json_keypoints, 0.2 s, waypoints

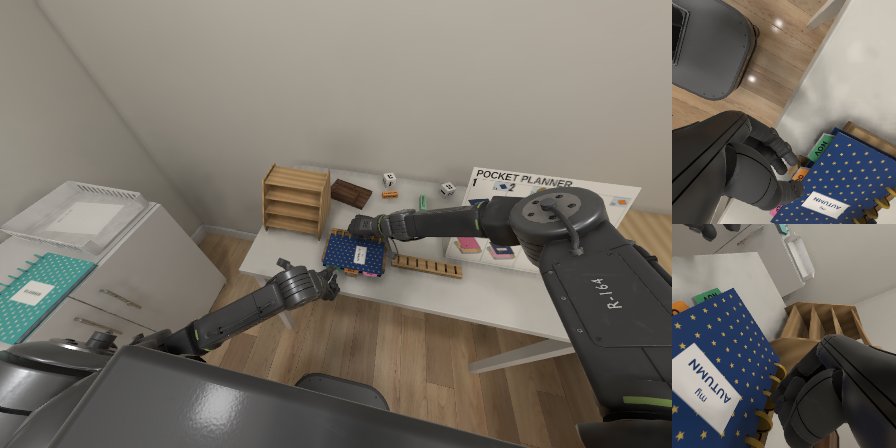R 564 39 869, 35 14 -93, 1 99 15, 0, tips 18 37 67, 14 41 105, 5 36 63, -8 34 55, -19 32 50. L 411 85 886, 87 -34 -36, 37 -2 93, 13, tips 12 -27 105, 20 -52 105, 5 -52 105, -8 -34 55, -18 -34 49. Base. Camera 129 17 1467, 61 13 -78, 20 -98 0
{"right": {"points": [522.5, 22.2, 979.9, 563.9, 29.4, 867.1, 564.0, 49.1, 870.1], "thumb": [17.8, 37.1, 67.4], "index": [14.3, 40.7, 104.6], "middle": [5.2, 36.5, 62.8], "ring": [-8.4, 34.0, 55.2], "little": [-18.8, 32.4, 50.5]}, "left": {"points": [306.3, 125.7, 928.2, 416.9, 84.4, 901.0, 404.5, 85.2, 870.0], "thumb": [12.4, -26.6, 104.9], "index": [20.0, -52.4, 105.3], "middle": [5.1, -52.4, 105.0], "ring": [-8.5, -33.8, 54.8], "little": [-18.5, -33.9, 48.7]}, "base": [0.0, 0.0, 0.000]}

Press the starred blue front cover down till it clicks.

{"right": {"points": [524.6, -30.9, 1000.7, 565.3, -23.3, 887.7, 565.4, -3.5, 890.8], "thumb": [18.6, 37.4, 67.4], "index": [14.2, 39.7, 104.1], "middle": [5.2, 36.6, 63.0], "ring": [-8.4, 34.0, 55.1], "little": [-18.5, 32.6, 50.6]}, "left": {"points": [302.8, 133.4, 942.0, 411.9, 92.2, 909.1, 398.0, 93.2, 878.8], "thumb": [12.2, -26.7, 104.9], "index": [20.1, -52.4, 105.3], "middle": [5.3, -52.9, 105.1], "ring": [-8.5, -33.8, 55.6], "little": [-18.4, -33.9, 48.8]}, "base": [0.0, -0.1, 0.000]}
